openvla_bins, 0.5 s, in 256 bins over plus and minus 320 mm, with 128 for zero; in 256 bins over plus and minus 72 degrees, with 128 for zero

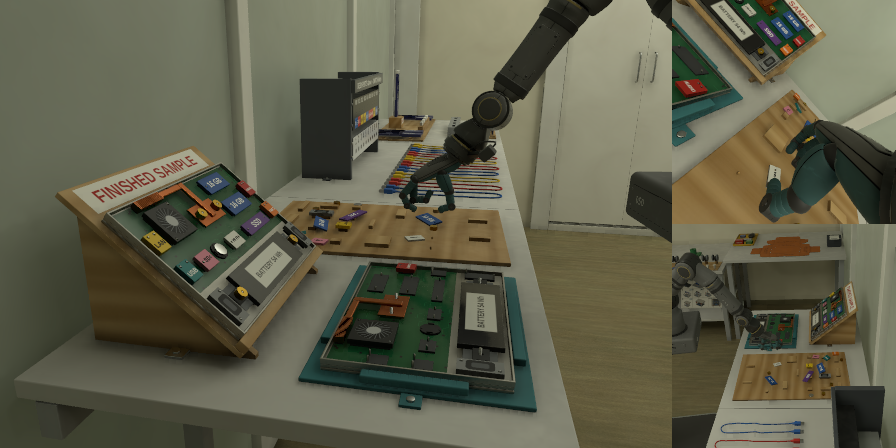R 170 -20 1047, 0 96 27, -98 -5 17, 24, tips 14 14 90, 13 65 91, 5 37 62. Base. Camera 1124, -1 -95 -30

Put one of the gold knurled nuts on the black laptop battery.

135 121 149 130 127 127 76 128 128 128 128 128 128 128 128 128 128 128 128
